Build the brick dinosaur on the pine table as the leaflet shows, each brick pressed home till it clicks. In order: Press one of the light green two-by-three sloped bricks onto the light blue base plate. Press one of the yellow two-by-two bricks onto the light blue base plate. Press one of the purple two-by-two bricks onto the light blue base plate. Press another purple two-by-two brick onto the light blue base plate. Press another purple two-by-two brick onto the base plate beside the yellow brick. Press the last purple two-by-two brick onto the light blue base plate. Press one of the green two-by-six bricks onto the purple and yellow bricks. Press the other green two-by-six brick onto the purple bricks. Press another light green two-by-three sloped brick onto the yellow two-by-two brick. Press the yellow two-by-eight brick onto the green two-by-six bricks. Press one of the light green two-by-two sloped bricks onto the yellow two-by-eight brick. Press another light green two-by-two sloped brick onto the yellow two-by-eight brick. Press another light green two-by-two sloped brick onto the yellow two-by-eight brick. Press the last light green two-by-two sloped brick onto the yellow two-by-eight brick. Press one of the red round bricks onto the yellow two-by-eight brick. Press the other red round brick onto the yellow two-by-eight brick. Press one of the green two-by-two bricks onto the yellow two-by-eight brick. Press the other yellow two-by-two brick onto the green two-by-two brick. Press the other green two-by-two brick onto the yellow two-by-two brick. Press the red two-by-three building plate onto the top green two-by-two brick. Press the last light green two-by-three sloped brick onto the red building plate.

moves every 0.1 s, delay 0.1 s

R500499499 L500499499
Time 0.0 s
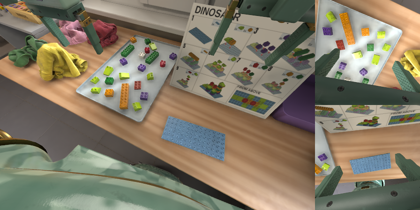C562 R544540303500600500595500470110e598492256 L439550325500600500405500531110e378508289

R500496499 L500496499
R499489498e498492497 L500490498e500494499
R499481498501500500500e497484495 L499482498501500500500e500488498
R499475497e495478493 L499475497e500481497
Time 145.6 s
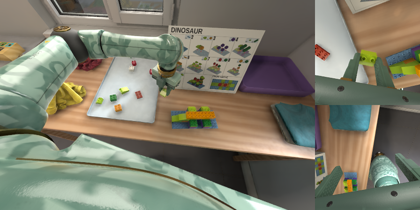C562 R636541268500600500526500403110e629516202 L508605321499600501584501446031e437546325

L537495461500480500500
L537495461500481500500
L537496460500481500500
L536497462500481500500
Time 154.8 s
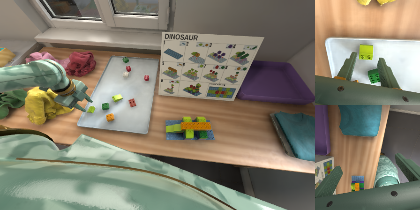C562 R636541268500600500526500403110e629516202 L407616310499600500530501595044e361536261

hold
L500503499500497500500
L499506498500493500500
L499508498500490499500
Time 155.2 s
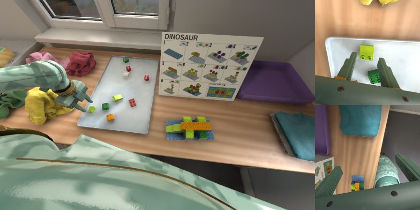C562 R636541268500600500526500403110e629516202 L407617310499600500525501597044e361536262

L500509498500489499500
L500510499500492500500
L500510499
L500508500
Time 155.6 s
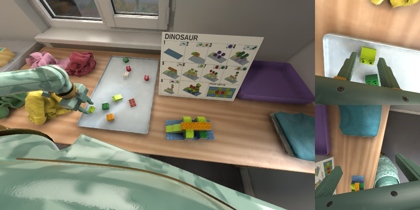C562 R636541268500600500526500403110e629516202 L407622309500600500514500599044e361536263

L500506500
hold
hold
L500500500
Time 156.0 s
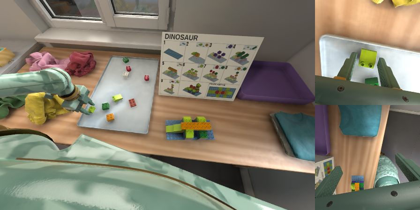C562 R636541268500600500526500403110e629516202 L407623309500600500514500599044e362536264

L500500500500499500460
L500500499500499500460
L500499499500500500460
L500499500500500500490
L500500500500500500490
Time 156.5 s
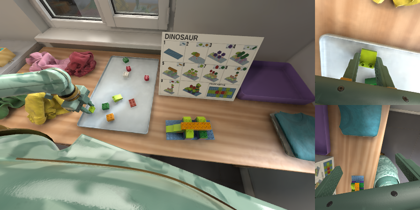C562 R636541268500600500526500403110e629516202 L407623309500600500513500599031e362536264

L500500500500500500490
hold
hold
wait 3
L500492499
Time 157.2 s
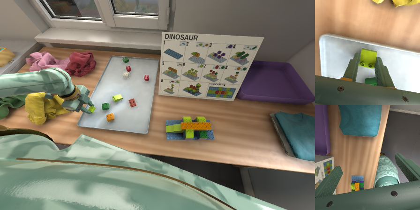C562 R636541268500600500526500403110e629516202 L407623309500600500513500599031e362536264

L502482500
L511474503500499500500
L524470506500497500500
L538476508500493500500
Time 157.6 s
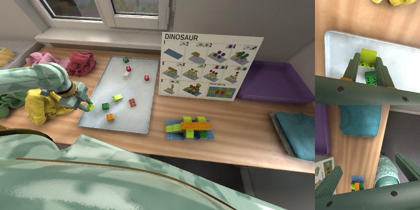C562 R636541268500600500526500403110e629516203 L411615310500600500512500599031e362536265

L548486509500489500500
L553493509499486500500
L554495507499483500500
L554496505500481500500e532500553
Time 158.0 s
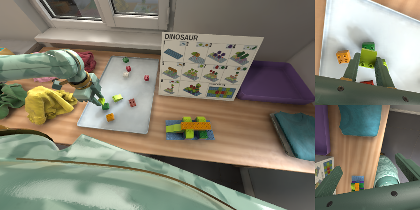C562 R636541268500600500526500403110e629516202 L432609315499600500494500600031e371538287

L554496503500480499500e538496550
L554496501500480499500
L554497498500480500500
L553496495500481500500
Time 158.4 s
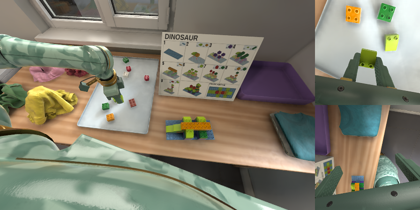C562 R636541268500600500526500403110e629516202 L459608316499600500462500592031e390536309

L554496493500481499500
L553496491500480499500
L553496489500480499500
L552496486500481499500
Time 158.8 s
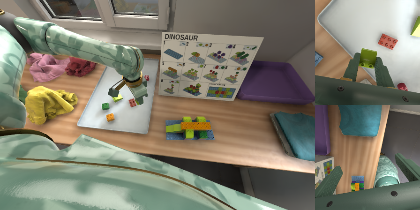C562 R636541268500600500526500403110e629516202 L482606313500600500437500577031e413534322

L552497483500481499500
L551497481500480499500
L550496479500480500500
L549496477500481500500
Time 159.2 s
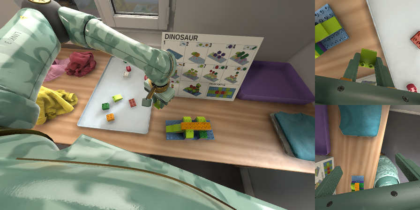C562 R636541268500600500526500403110e629516202 L502605306499600500419499559031e439530325

L548497475500481499500
L547497473500480499500
L546497471500480499500
L545497469500480499500
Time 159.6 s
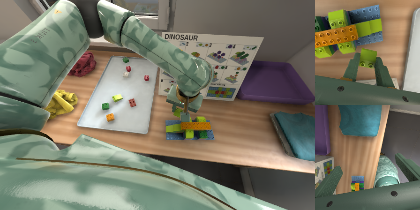C562 R636541268500600500526500403110e629516202 L524604295499600500406499533031e464526321

L543498468500481499500
L538500470500483499500
L532503474500486498500e533505480
L522506481500490498500
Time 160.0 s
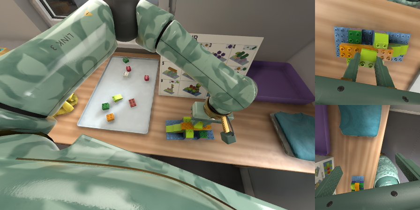C562 R636541268500600500526500403110e629516203 L541604282499600500400499507031e483525311

L512507490500494499500
L505505496
hold
hold
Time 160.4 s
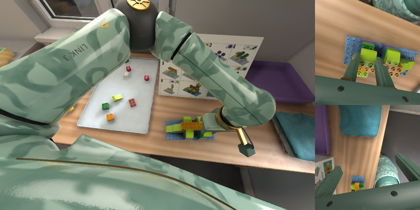C562 R636541268500600500526500403110e629516202 L546606277500600500400500499031e486527309

hold
L500505500499500500500
L500511500499500499500
L500512501499500499500
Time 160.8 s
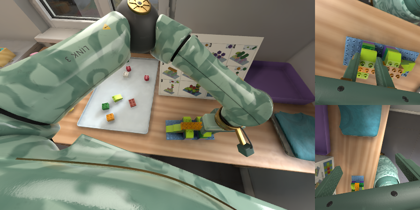C562 R636541268500600500526500403110e629516202 L546609278500600499400500499031e486529309

L499509501
L500506501
L500505500
L500504500
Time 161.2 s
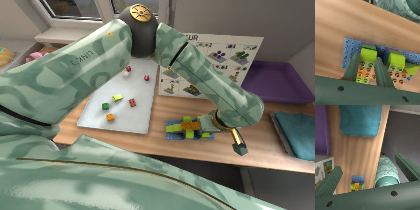C562 R636541268500600500526500403110e629516202 L546612278500600499400500499031e486531309

L499504500
L499506500
L499509500
L499511500
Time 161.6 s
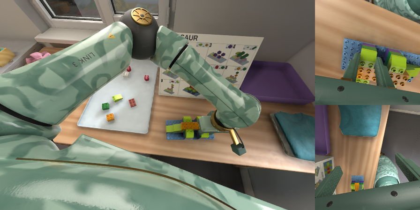C562 R636541268500600500526500403110e629516203 L547613278501600499400501499031e486532309

L499513500
L499513500
hold
hold
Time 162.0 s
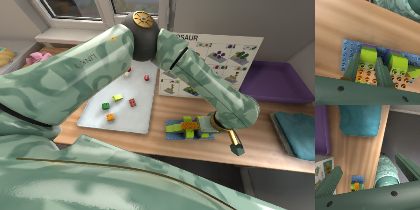C561 R636541268500600500526500403110e629516203 L547615278500600499400500499031e487533309

hold
L499505500
L499501500500500500510
L499500500500500500504
hold
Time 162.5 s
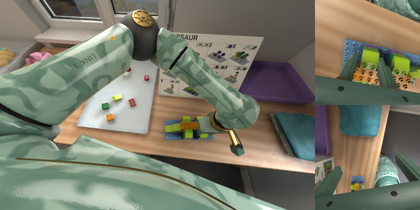C562 R636541268500600500526500403110e629516202 L546614278500600499400500499035e486533309

hold
hold
hold
L500491500
L498482501
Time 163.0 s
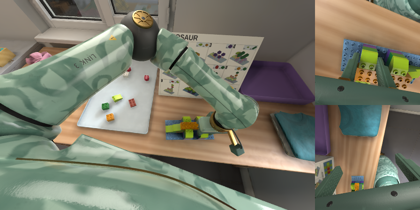C562 R636541268500600500526500403110e629516202 L546613278500600499400500499035e486532309

L491475509
L483472518500501500508
L474480528500504500500
L466492536500506500500
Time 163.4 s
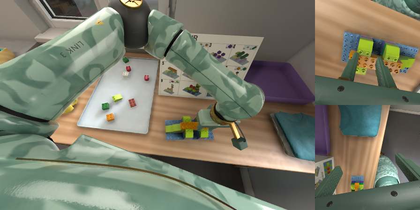C562 R636541268500600500526500403110e629516202 L539603286501600499400501502043e477524315

L464500539500507501500
L464504540500509501500
L463505539500512501500e453512517
L463505539500514500500
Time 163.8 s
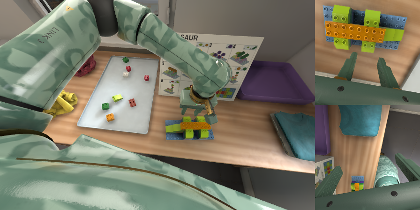C562 R636541268500600500526500403110e629516202 L523604303501600499401501516043e457527323

L464505540500516500500
L465504540500517500500
L464504539501518500500
L464504539501519501500
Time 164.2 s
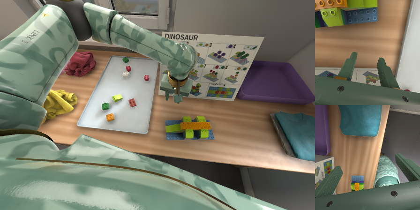C562 R636541268500600500526500403110e629516202 L507606320501600499408501540043e437532326

L464505539501520501500
L465504540501520500500
L464504539500519500500
L464504540500519500500
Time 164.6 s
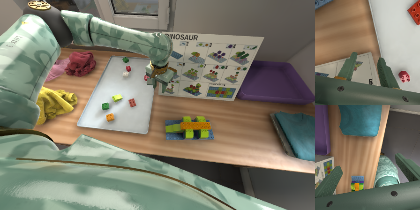C562 R636541268500600500526500403110e629516202 L491608337500600499424501565043e422536324

L464505540501519500500
L465504539501519500500
L465504540501519500500
L465504540501519500500
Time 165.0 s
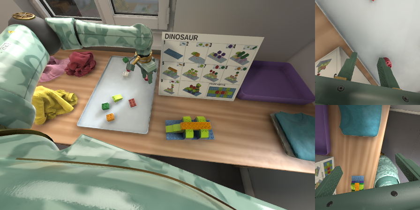C562 R636541268500600500526500403110e629516202 L475610355500600499446501584043e413540321

L464504540501518500500
L464504540501516500500
L465504540502513500500
L466505539502511500500
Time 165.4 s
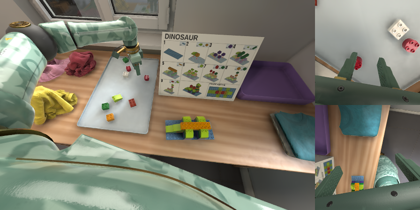C562 R636541268500600500526500403110e629516202 L461612370500600499465501594043e411544320

L469507535501509500500
L474509530501507500500
L484510520501505500500
L492509511
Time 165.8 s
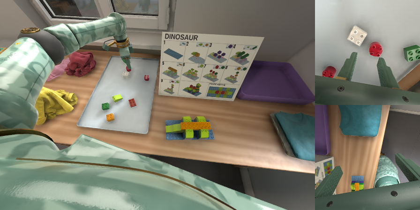C562 R636541268500600500526500403110e629516202 L447617384501600499478502598043e416548321

L498505505
hold
L501500500
hold
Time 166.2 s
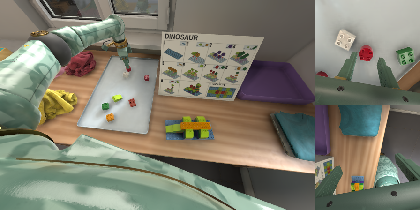C562 R636541268500600500526500403110e629516202 L446618386501600499478501598043e417548321

hold
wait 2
L501499499
hold
hold
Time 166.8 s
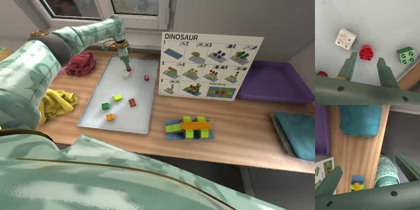C562 R636541268500600500526500403110e629516202 L446618385500600499478501598043e417548321

hold
L499502499
L498506498
L498510498
L498511498501500500500
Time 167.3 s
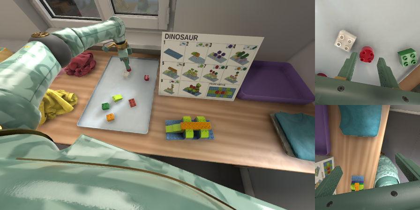C562 R636541268500600500526500403110e629516202 L446621385500600500478501598043e417550321

L499509498
L499506499
L500502500
hold
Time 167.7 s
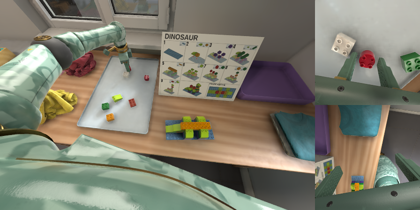C562 R636541268500600500526500403110e629516202 L446624385500600500478500598043e417551321

L500499499500500500460
L500499499500500500460
L500499500500500500469
hold
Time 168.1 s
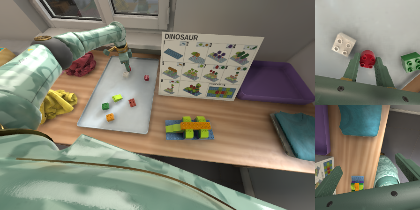C562 R636541268500600500526500403110e629516202 L446624385500600500478500598030e417551321

hold
hold
L500492499
L501483498e495488501
L506472492
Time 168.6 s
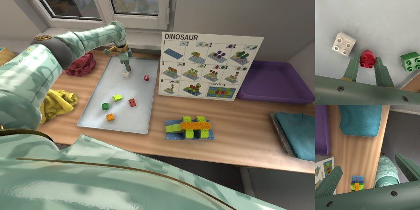C562 R636541268500600500526500403110e629516202 L446621384500600500478500598030e416549321

L514467482
L523473471499501500500
L531483463
L535490460499501500500
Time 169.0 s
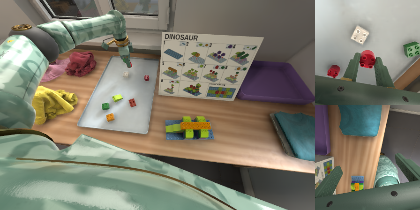C562 R636541268500600500526500403110e629516202 L456609374500600501479499598030e409543320

L536494459499502500500
L537495458499502500500
L537496457499502500500
L536496458499503500500
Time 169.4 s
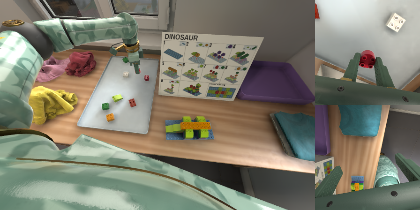C562 R636541268500600500526500403110e629516202 L472607357500600501482499598030e410541320

L536496458499503500500
L537495458499503500500e521492507
L537495459499504500500
L536495459499504500500
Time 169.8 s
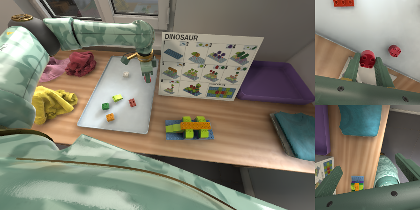C562 R636541268500600500526500403110e629516202 L486605341500600501486499599030e419538323

L536496459499504500500
L536495459499504500500
L536495459500503500500
L535495459500503500500
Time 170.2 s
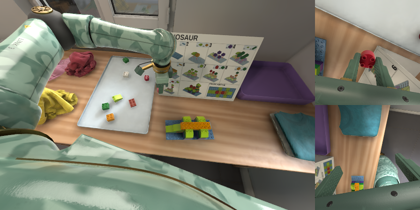C562 R636541268500600500526500403110e629516202 L505603321500600500492500600030e434536325

L535495460499503499500
L536495460499503499500
L536495460500503500500
L536496460500503500500
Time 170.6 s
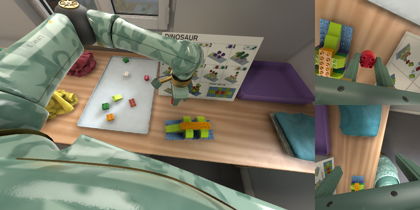C562 R636541268500600500526500403110e629516202 L521601304500600500497500600030e453533324

L535497460
L532499463500501499500
L527502469500501499500
L518505479
